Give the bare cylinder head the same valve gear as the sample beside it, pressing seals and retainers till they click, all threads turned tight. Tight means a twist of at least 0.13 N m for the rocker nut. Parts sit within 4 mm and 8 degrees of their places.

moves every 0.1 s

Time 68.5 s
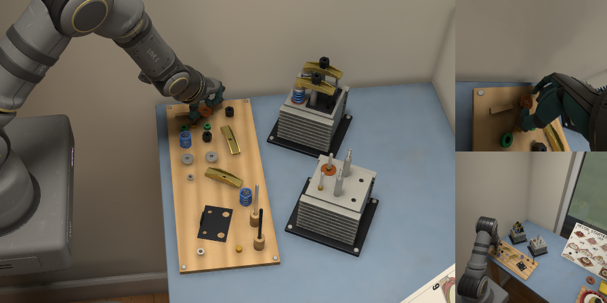C550 R489763500500600500568500573022t514515591i514563591m505537562e447649447

R501504500
hold
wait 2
R500499499t500503500i500497500
Rt500505500i500495500
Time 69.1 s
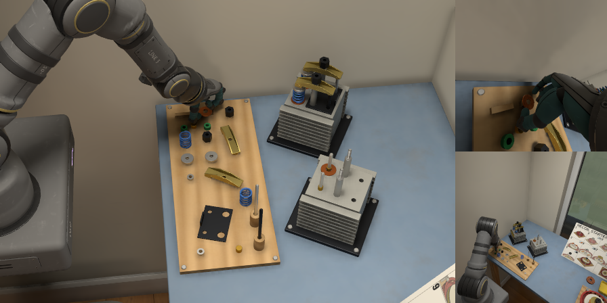C550 R489764500500600500568500573022t514516591i514563591m505537562e447650447

hold
Ri500495500
Ri501495500
Rt501502500i501495500
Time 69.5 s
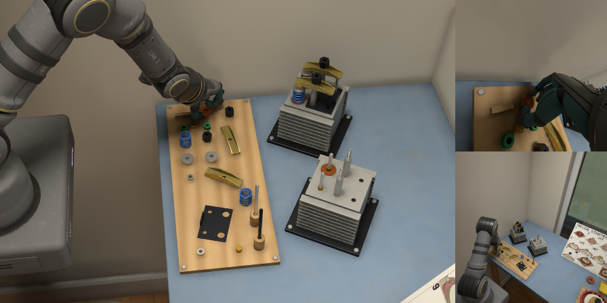C550 R489763500500600500568500573014t514520591i514557591m505537562e447650447

Rt501502500i501495500
Rt500500499i500499499
Rt500502498i500497498m500500498
Rm500500497
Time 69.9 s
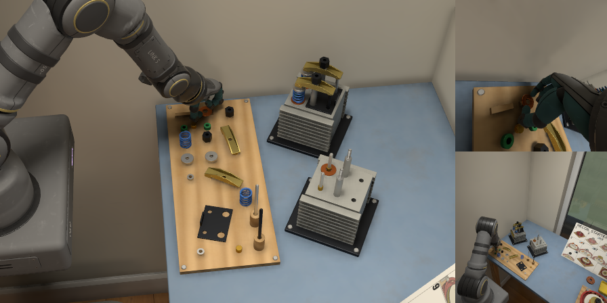C550 R489763500500600500568500573013t514520590i515555591m505537562e447649447

Rt500504499i500496499
Rm500500497
hold
Rm500500497
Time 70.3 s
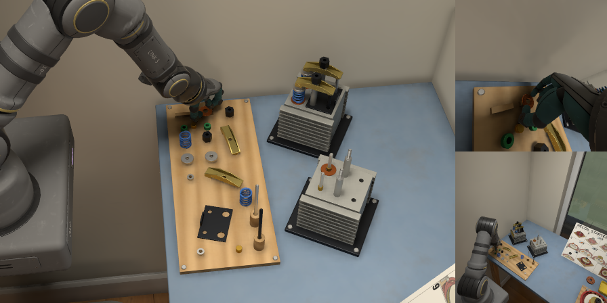C550 R489763500500600500568500573013t514521591i514556592m505537558e447649447

hold
hold
R501496498m500500498
R503491496
R507487491
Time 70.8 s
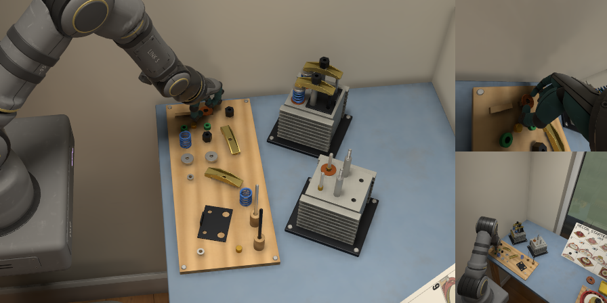C550 R489762499500600500568500573013t514521591i514556592m505537555e447649446

R512486484
R518487477501501500500
R523487470501502500500
R527486465500503500500
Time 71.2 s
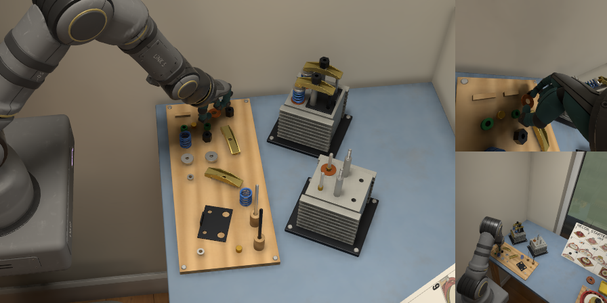C550 R495758492500600500569500572012t514521591i514556592m505537555e448646438

R531485460500504500500
R534483456500506500500
R536481453500508500500
R537479452500511500500
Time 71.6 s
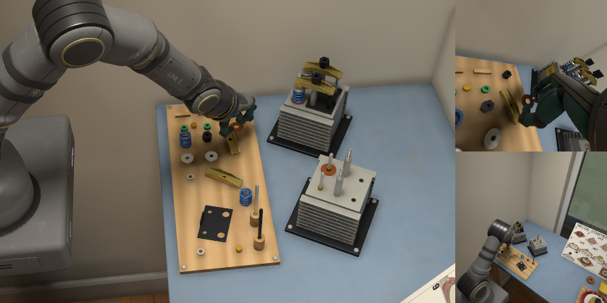C550 R506752477500600500574500567012t514521591i514556592m505537555e450645425

R537479452500514500500
R536479454500518500500
R534478456500520500500
R530478461500522500500
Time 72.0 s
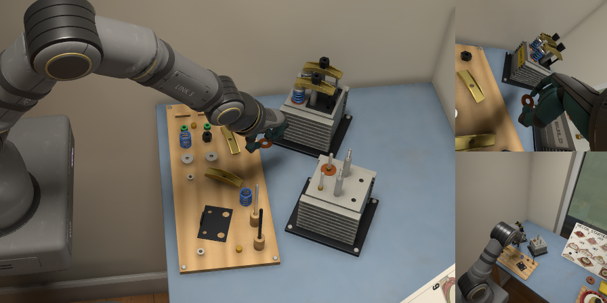C550 R519744461500600500586500551012t514521591i514556592m505537555e448643419

R526480465500522500500
R523482470500522500500
R520484474500522500500
R517484478499523500500
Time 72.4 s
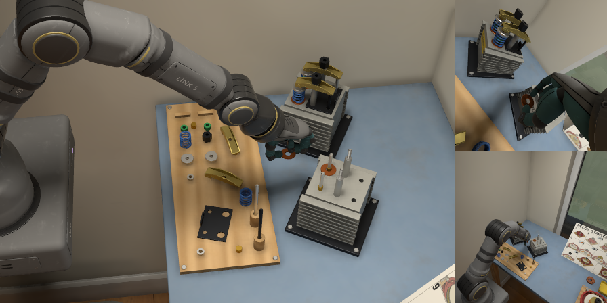C550 R527738449500600501597500526012t514521591i514556592m505537555e445640424

R515485481499523500500
R514485483499522500500
R512486484500522500500
R511487486500522500500
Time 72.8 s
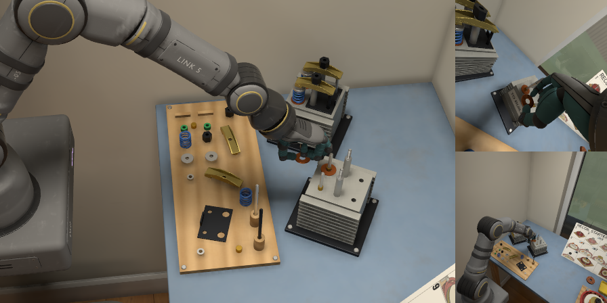C550 R532733443499600501600501498012t514521591i514556592m505537555e443640434

R510487487500523500500
R509488489499523500500
R508488490499522500500
R506489491499522500500
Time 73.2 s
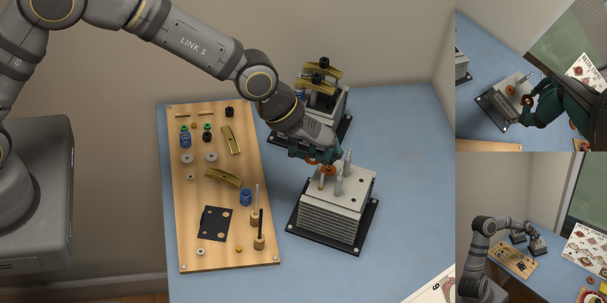C550 R536728439499600501596501471012t514521591i514556592m505537555e442642443

R506490491499522500500
R505492493499522500500
R505494494499522500500
R504496495500522499500
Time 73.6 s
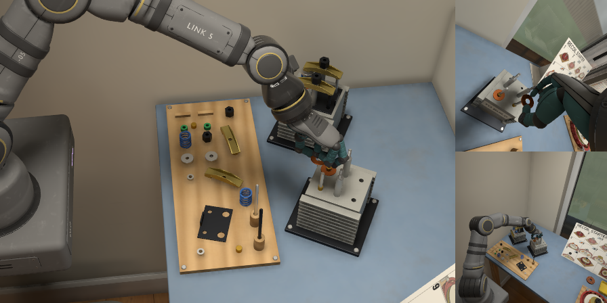C550 R537725436500600500584500446012t514521591i514556592m505537555e442647450

R504498495500522499500
R503501495500522500500
R502503496500522501500e509522514
R502505497500522501500e510523513
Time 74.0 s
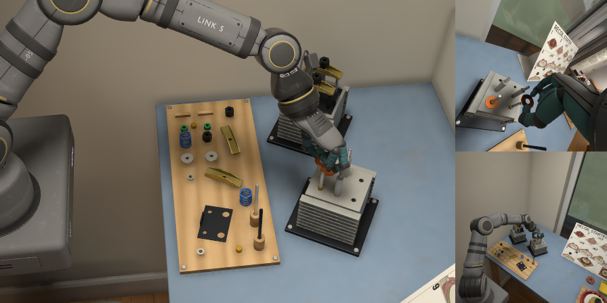C550 R539725435500600501566500425012t514521591i514556592m505537555e445653455

R502506498499521500500e511522510
R501506498499520500500e511519505
R501507497500518500500e511517502
R500506498500515500500
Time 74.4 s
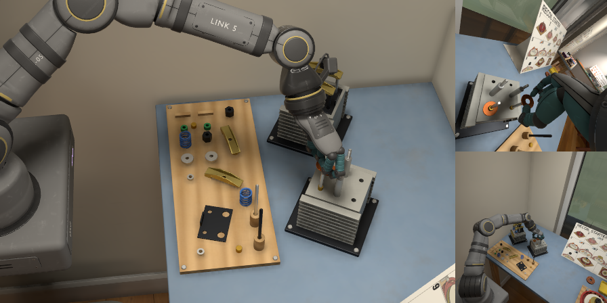C550 R539727434500600500545500411012t514521591i514556592m505537555e449660457

R500505499500512500500t499502499i501495498
R500504499500509500500
R500502499500506500500
R501501499500504500500
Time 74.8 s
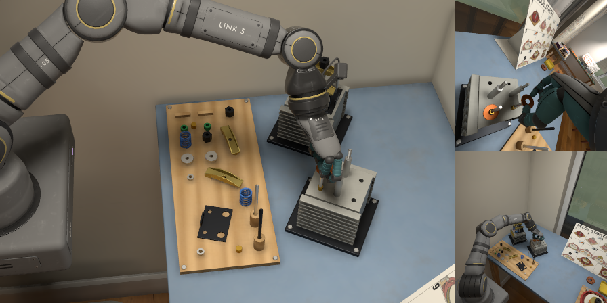C550 R539729434500600500533500406012t514521591i514556592m505537555e451664457

hold
hold
hold
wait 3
R499501499501500498500
